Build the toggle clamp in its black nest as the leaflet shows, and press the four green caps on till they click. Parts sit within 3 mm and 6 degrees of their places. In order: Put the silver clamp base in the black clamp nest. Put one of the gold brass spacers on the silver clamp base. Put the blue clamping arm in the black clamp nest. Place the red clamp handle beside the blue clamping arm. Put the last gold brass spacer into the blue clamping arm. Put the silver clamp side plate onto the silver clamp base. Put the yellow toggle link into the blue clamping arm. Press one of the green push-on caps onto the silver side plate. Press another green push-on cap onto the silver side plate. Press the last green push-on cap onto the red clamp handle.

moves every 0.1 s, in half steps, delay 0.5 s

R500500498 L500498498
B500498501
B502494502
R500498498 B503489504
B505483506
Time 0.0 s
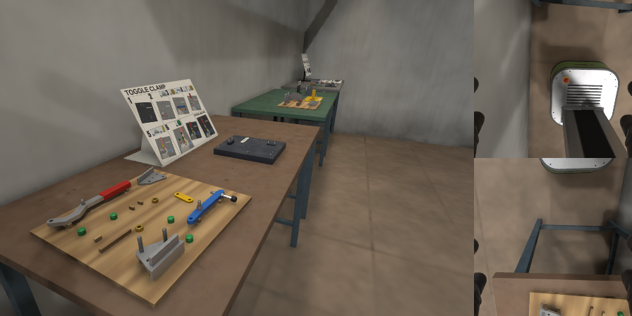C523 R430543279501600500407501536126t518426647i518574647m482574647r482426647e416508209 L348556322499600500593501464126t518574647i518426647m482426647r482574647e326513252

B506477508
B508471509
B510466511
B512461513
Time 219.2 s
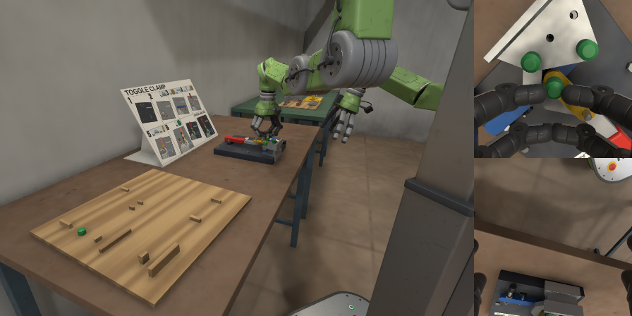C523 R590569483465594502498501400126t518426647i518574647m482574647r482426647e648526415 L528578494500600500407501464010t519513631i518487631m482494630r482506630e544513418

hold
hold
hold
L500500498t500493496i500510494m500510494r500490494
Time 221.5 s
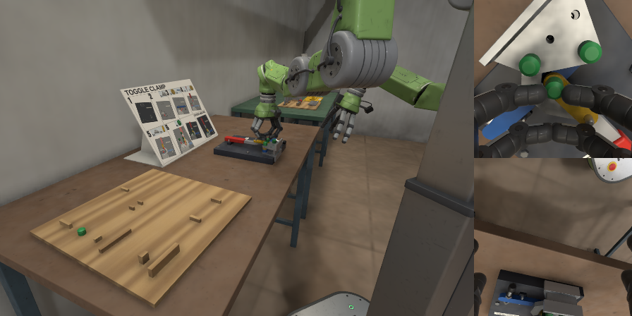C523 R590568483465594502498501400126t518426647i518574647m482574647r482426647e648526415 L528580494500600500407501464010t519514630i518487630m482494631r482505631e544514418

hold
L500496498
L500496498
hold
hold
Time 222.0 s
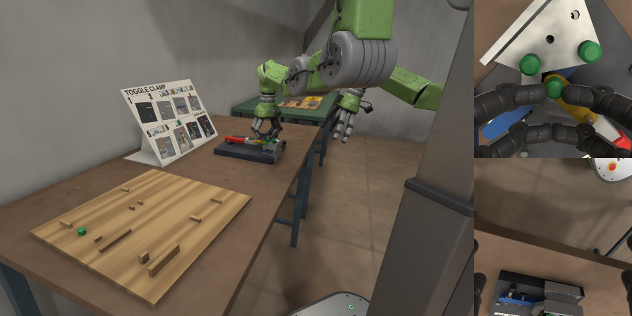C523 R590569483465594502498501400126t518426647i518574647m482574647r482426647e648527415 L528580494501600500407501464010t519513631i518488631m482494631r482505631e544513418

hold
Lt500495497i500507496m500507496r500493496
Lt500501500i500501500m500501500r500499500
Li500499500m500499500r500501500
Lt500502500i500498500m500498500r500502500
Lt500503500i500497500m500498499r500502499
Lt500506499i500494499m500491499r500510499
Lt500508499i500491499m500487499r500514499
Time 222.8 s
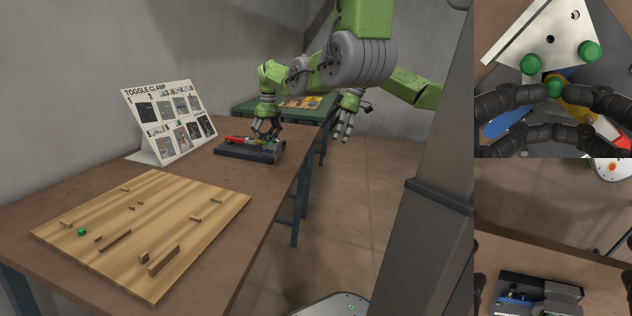C523 R590569483465594502498501400126t518426647i518574647m482574647r482426647e648526414 L528580494500600501407501464010t519513631i518488632m482494631r482505631e544513418

Lt500505500i500494499m500489500r500512500
Lt500501500
hold
hold
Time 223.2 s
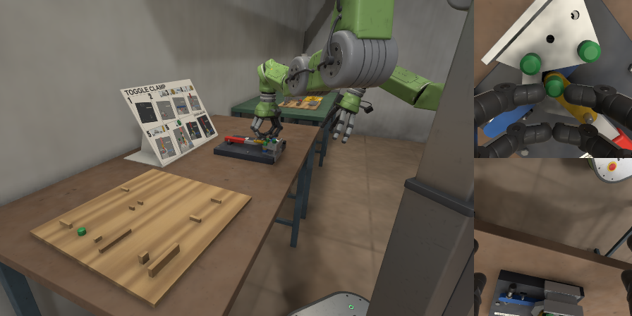C523 R590569483465594502498501400126t518426647i518574647m482574647r482426647e648526415 L528580494500600500407501464014t519516631i518486632m482492631r482508631e544513418

hold
L500496498
L500492498
L498484498
L496476496
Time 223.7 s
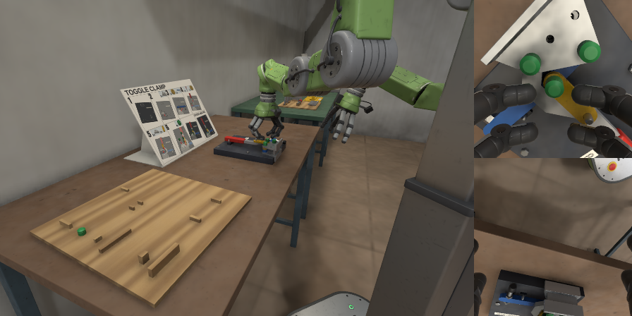C523 R590569483465594502498501400126t518426647i518574647m482574647r482426647e648526415 L528580494500600500407501464026t519521631i518479631m482480630r482521631e544513418

L489476487500496500500
L479480479500492500500
L467486468498488500500
L458490462498484500500
L450492458500480500500
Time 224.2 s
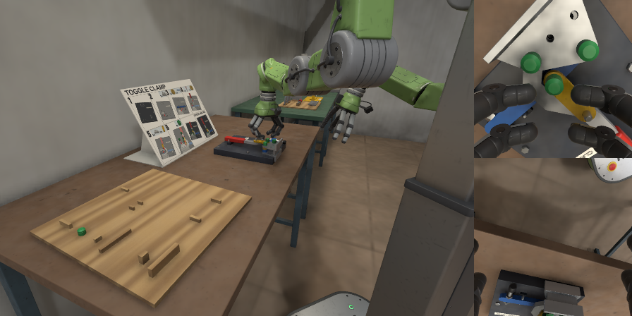C523 R590569483465594502498501400126t518426647i518574647m482574647r482426647e648526415 L528578494500600501407501464026t519521631i518479631m482480630r482521631e544513418

L444492453500478500500
L438494447500476500500
L436496443500474500500
L435498439500472500500
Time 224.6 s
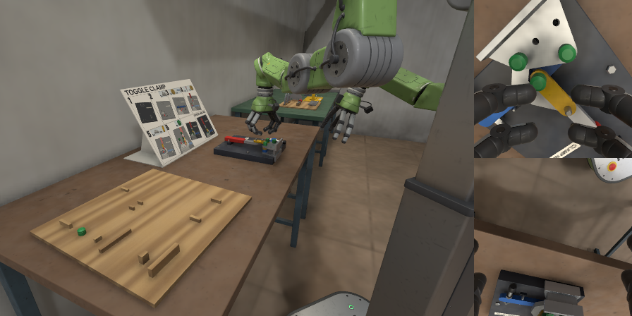C523 R590569483465594502498501400126t518426647i518574647m482574647r482426647e648526415 L524574490500600500409501459026t519521631i518479631m482480630r482521631e543511415

L433498437498472500500
L433498439498472502500
L435498437498472502500
L435498435500474502500
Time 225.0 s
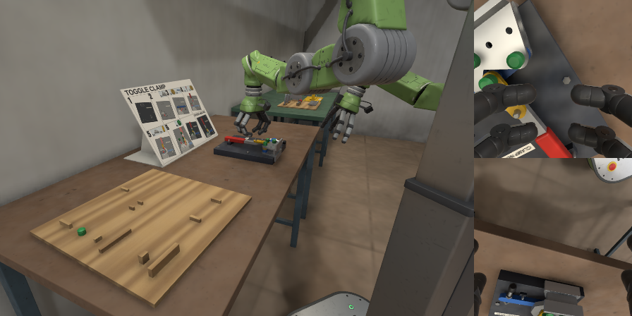C523 R590569483465594502498501400126t518426647i518574647m482574647r482426647e648526415 L512573481501600501416501446026t519521631i518479631m482480630r482521631e541511409

L435500433500474502500
L435502433500472502500
L437500435498472500500
L439498435498474500500
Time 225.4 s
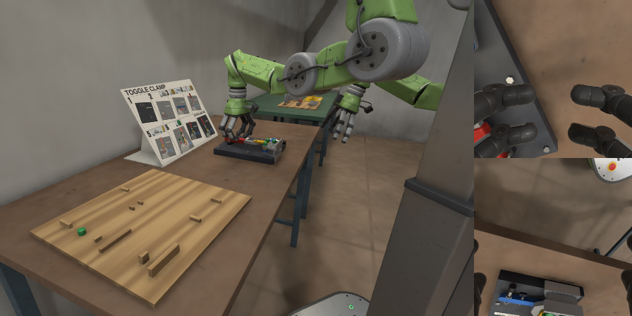C523 R590569483465594502498501400126t518426647i518574647m482574647r482426647e648526415 L497572468501600501429501430026t519521631i518479631m482480630r482521631e540511403

L437498433498474502500
L437498429500474502500
L437498429500474502500
L437498429500474502500
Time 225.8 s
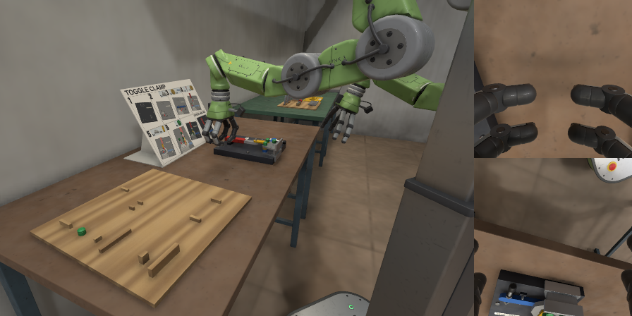C523 R590569483465594502498501400126t518426647i518574647m482574647r482426647e647526415 L483572455501600501444501417026t519521631i518479631m482480630r482521631e538511399

L435498429498472502500
L437500429498472500500
L437500431500474500500
L437500431500474502500
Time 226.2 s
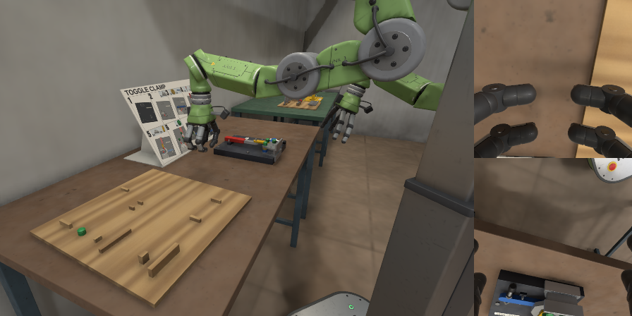C523 R590569483465594502498501400126t518426647i518574647m482574647r482426647e648526415 L468572439501600501463502407026t519521631i518479631m482480630r482521631e532511397

L439498429498474502500
L443496429498474502500
L445496429500474502500
L445498427500474502500
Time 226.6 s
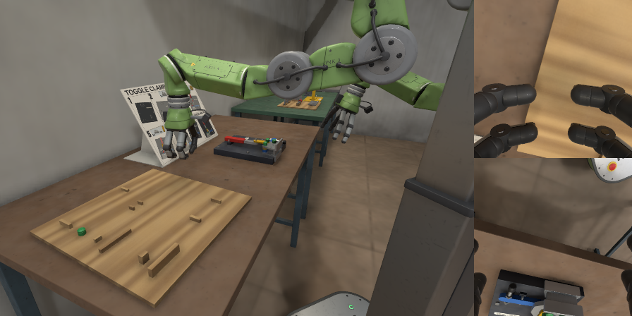C523 R590569483465594502498501400126t518426647i518574647m482574647r482426647e648526415 L456573426501600501480501402026t519521631i518479631m482480630r482521631e527510396

L445498425498474502500
L447498426498474502500
L447498428500474502500
L447500426500474502500
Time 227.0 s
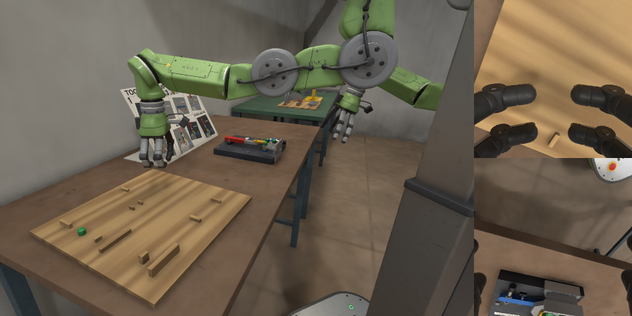C523 R590569483465594502498501400126t518426647i518574647m482574647r482426647e648526415 L442573412501600501499501400026t519521631i518479631m482480630r482521631e517509394

L447500426498474502500
L449502426498474502500
L449506426500474502500
L453516428500474502500
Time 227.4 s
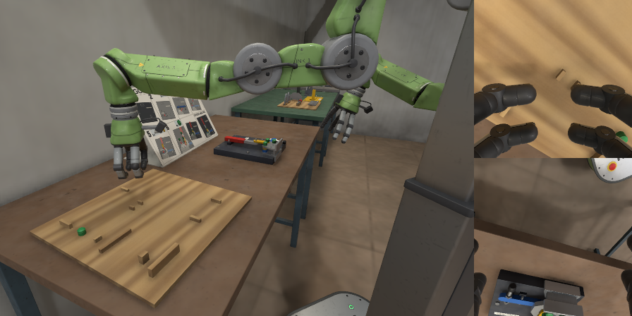C523 R590569483465594502498501400126t518426647i518574647m482574647r482426647e648526415 L430573396501600501518501402026t519521631i518479631m482480630r482521631e507507389

L457526434498476504500
L466534446498482504500
L476538459500486502500
L485540473500492502500
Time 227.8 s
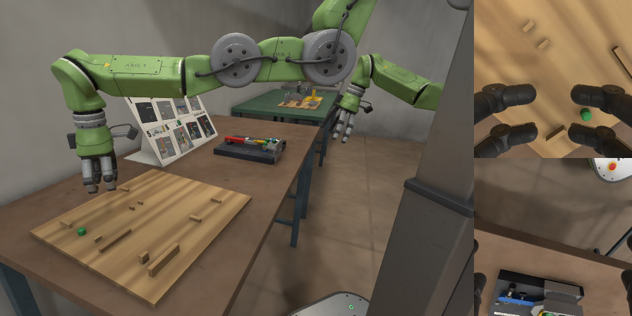C523 R590568483465594502498501400126t518426647i518574647m482574647r482426647e648526415 L419574380501600501537500407026t519521631i518479631m482480630r482521631e495502383

L495540486498496502500
L500538494498498502500
L500532500
L500524500
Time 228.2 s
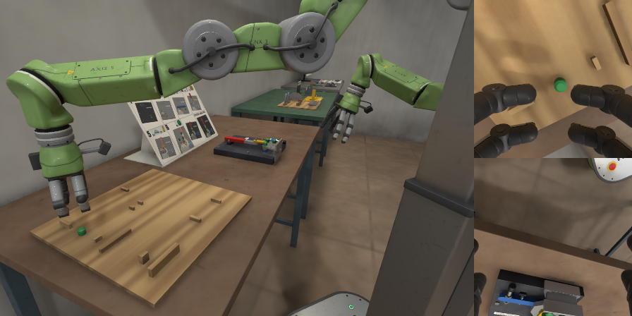C523 R590568483465594502498501400126t518426647i518574647m482574647r482426647e648526415 L409579366501600501552501415026t519521631i518479631m482480630r482521631e484498376

L502514500
L504506500
L504502500
Le506514500
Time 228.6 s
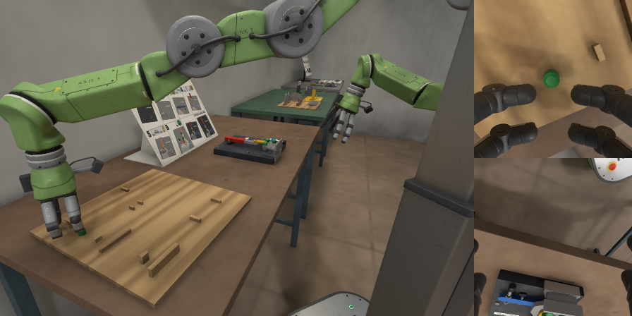C523 R590568483465594502498501400126t518426647i518574647m482574647r482426647e647526415 L407588362501600501556500417026t519521631i518479631m482480630r482521631e478498374

hold
hold
hold
hold
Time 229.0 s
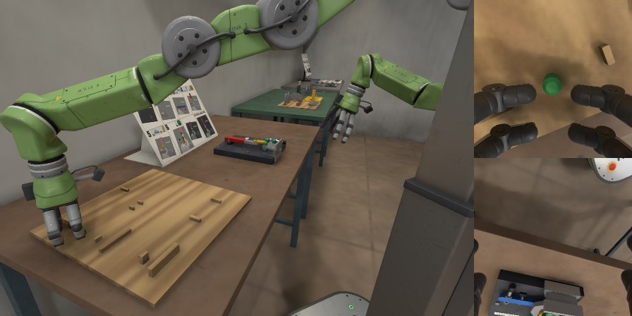C523 R590569483465594502498501400126t518426647i518574647m482574647r482426647e647526415 L407592362500600501556500417026t519521631i518479631m482480630r482521631e477498373

hold
L506496500
hold
hold
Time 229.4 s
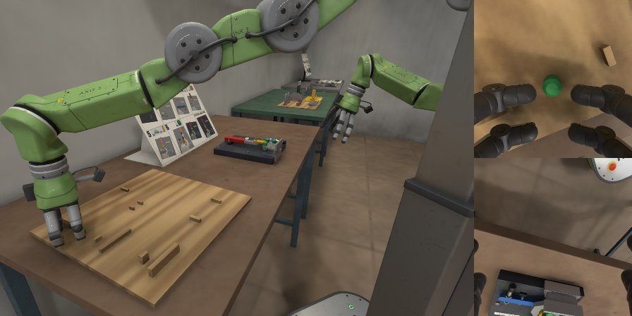C523 R590568483465594502498501400126t518426647i518574647m482574647r482426647e647527415 L407592362500600501556500417026t519521631i518479631m482480630r482521631e478500374

hold
L504500502t500497500i500503500m500502500r500497500
L504504504t500494500i500505500m500505500r500495500
L502504504i500505500r500495500
L502502502i500505500m500505500r500495500
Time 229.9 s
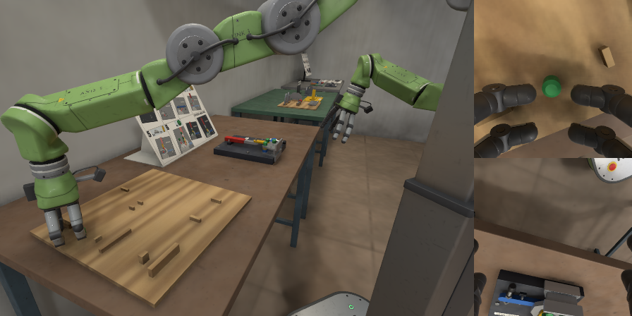C523 R590569483465594502498501400126t518426647i518574647m482574647r482426647e647527415 L407592362500600501556500417026t519521631i518479631m482480630r482521631e478500374

Lt500498500i500505500m500505500r500495500
Lt500498500i500505500m500505500r500495500
Lt500497500i500502500m500505500r500495500
Lt500502500i500499500m500505500r500495500
Lm500505500r500495500
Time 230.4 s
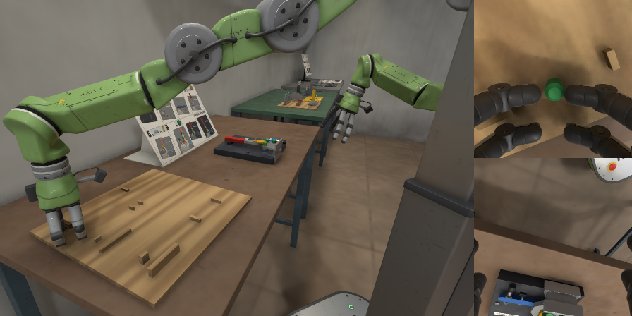C523 R590569483465594502498501400126t518426647i518574647m482574647r482426647e647527415 L407593363500600501556500417016t519515631i518483631m482484630r482517631e478500374

Lm500505500r500495500
Lt500499500i500501500m500501500r500499500
Lt500495499i500505498m500503498r500497498
Lt500496500i500503500m500503500r500497500
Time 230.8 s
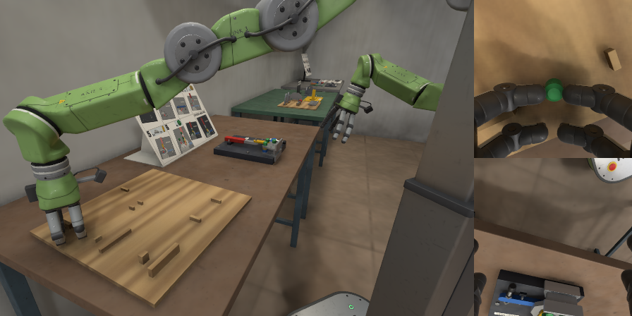C523 R590569483465594502498501400126t518426647i518574647m482574647r482426647e647527415 L407593363500600501556500417012t519514631i518486631m482489630r482511631e478500374

Lt500498499i500502499m500501499r500498499
Lt500497498i500505497m500504498r500496497
Lt500496497i500507496m500506496r500494496
Lt500497498i500506497m500505497r500495497
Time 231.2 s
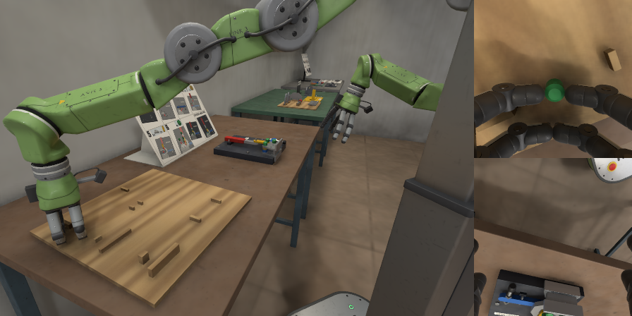C523 R590569483465594502498501400126t518426647i518574647m482574647r482426647e647527415 L407593363500600501556500417013t519515631i518486631m482493630r482507631e478500374

Lt499496498m500505497
Lr500495498
L504494500
L504488500e510512500
L504480500
L502472500
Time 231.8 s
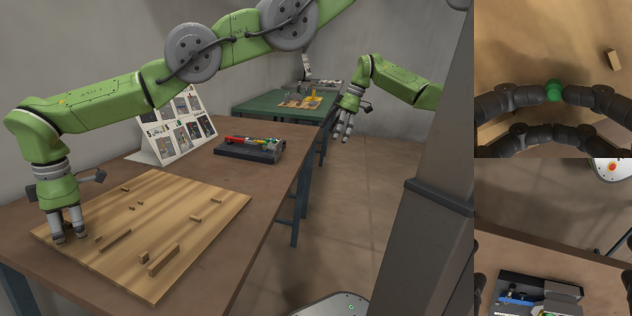C523 R590569483465594502498501400126t518426647i518574647m482574647r482426647e647527415 L407593363500600501556500417011t519514630i518487630m482494630r482506630e478500374

L504466500
L508460502500502500500
L514456511500504500500
L517452519500506500500
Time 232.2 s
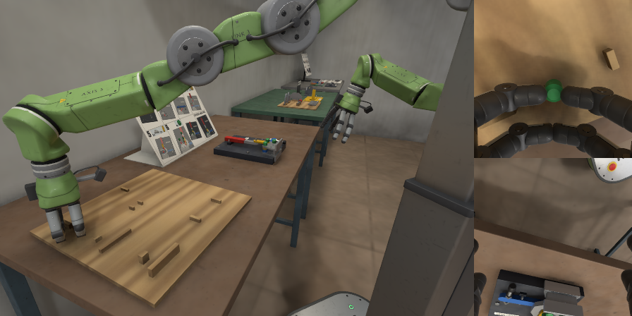C523 R590569483465594502498501400126t518426647i518574647m482574647r482426647e647527415 L407592363500600501556500417010t518513630i518487630m482494630r482506630e478501374

L529454529500508500500
L536458538500512500500e539524520
L544466548502516498500e543526524
L549472558502518498500
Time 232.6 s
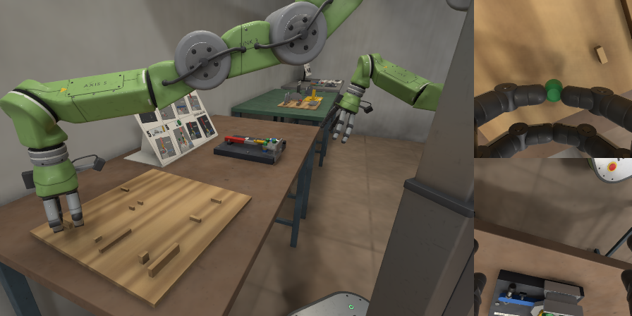C523 R590569483465594502498501400126t518426647i518574647m482574647r482426647e647527415 L407585364500600500555500417010t518513630i518487630m482494630r482506630e482503375

L553484564500522498500
L557494569500522498500
L559496573500524498500
L563498575502524498500
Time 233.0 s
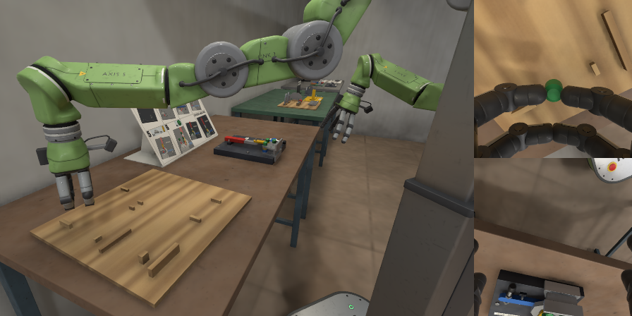C523 R590568483465594502498501400126t518426647i518574647m482574647r482426647e647527415 L413576370499600500549501413010t518513630i518487630m482494630r482506630e490507378

L563500575502524498500
L563502575500524498500t501497499i499506497
L563502575500524498500i499506497
L563502575502524498500i499506497
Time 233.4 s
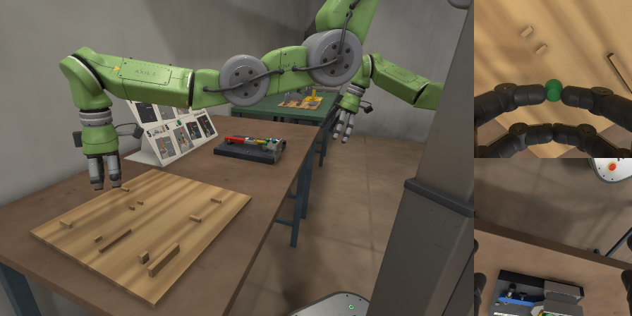C523 R590569483465594502498501400126t518426647i518574647m482574647r482426647e648526415 L424572384499600500535501406010t518513630i518487630m482494630r482506630e501512384

L563502575502524498500i499506497
L561502575500524498500i499506497
L561502573500524498500i499505497
L561500573500524498500i499505497
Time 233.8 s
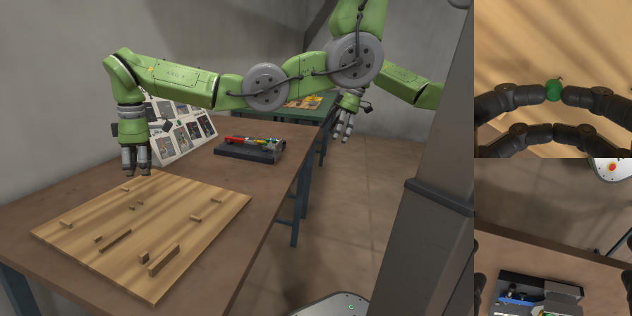C523 R590569483465594502498501400126t518426647i518574647m482574647r482426647e648526415 L437572400499600500519500402010t518513630i518487630m482494630r482506630e513516390

L561498575502522498500i499505497
L561496577502522498500t500496498i499506497m500506497r500494497
L561496575502524500500i499506497
L561500573500524500500i499506497
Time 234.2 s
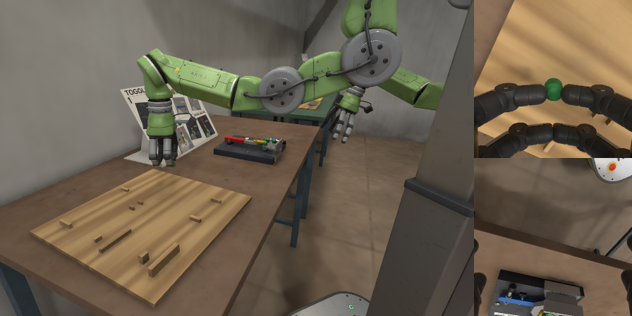C523 R590569483465594502498501400126t518426647i518574647m482574647r482426647e648526415 L449573416499600500501500400009t519513630i518487630m482494630r482506630e523518393

L561500573500524498500i499506497
L559498573502524498500i499506497
L561498573502524498500i499506497e513506515
L561498573502522498500i499506497
